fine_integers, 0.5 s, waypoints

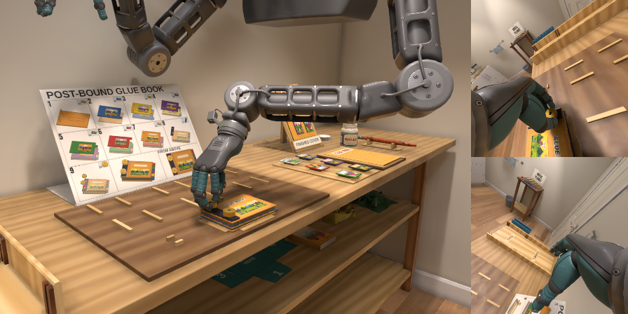R 506 -214 432, 0 0 -100, 100 0 0, 96, tips 15 -12 123, 21 106 124, 4 106 125, -13 107 122. L 379 50 52, 0 1 -100, -98 -19 0, 18, tips 15 -31 124, 23 -64 125, 6 -64 125, -10 -41 63. Base. Camera 883 596 333, -71 -67 -24, -69 73 0
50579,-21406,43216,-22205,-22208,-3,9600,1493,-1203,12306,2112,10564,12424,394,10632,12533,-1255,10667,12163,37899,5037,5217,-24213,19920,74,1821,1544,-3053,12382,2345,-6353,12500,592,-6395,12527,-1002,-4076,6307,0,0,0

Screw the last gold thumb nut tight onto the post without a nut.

50618,-21444,43201,-22210,-22222,4,9600,1492,-1200,12307,2112,10562,12425,393,10631,12533,-1256,10666,12164,37914,4941,5187,-10382,29637,65,321,1535,-3722,12182,2343,-6061,12390,591,-5995,12319,-1001,-4129,5843,-2,0,-1
